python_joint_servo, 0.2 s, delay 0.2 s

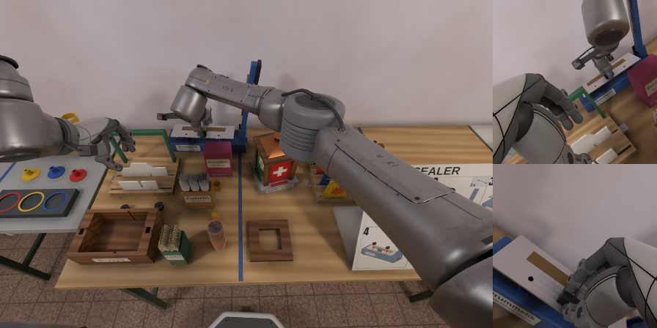R joints 82 -2 -72 37 -137 62 -116, 736 191 94, 5 -2 -100, 100 1 5, 7, tips 17 39 134, 26 62 135, 7 62 135, -11 47 60. L joints 102 98 -111 135 -127 45 -105, 484 320 238, 9 -5 -99, -100 3 -9, 40, tips 14 -23 134, 25 -79 135, 7 -79 135, -11 -43 72. Torso joints 760. Base. Head 2 50. Camera 132 7 654, 64 2 -77, 4 -100 0
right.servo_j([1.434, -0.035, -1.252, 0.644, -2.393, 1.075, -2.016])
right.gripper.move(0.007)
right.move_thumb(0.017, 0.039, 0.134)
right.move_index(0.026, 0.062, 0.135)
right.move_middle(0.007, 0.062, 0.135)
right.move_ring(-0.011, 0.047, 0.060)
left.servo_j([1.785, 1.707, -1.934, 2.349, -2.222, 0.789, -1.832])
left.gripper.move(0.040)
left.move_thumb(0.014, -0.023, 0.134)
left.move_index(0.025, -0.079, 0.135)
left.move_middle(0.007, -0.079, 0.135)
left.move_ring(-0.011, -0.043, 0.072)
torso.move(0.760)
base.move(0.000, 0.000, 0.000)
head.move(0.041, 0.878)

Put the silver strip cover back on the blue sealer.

right.servo_j([1.421, -0.036, -1.259, 0.639, -2.397, 1.056, -2.021])
right.gripper.move(0.000)
right.move_thumb(0.024, 0.054, 0.129)
right.move_index(0.025, 0.055, 0.132)
right.move_middle(0.006, 0.053, 0.131)
left.servo_j([1.784, 1.705, -1.933, 2.349, -2.223, 0.790, -1.829])
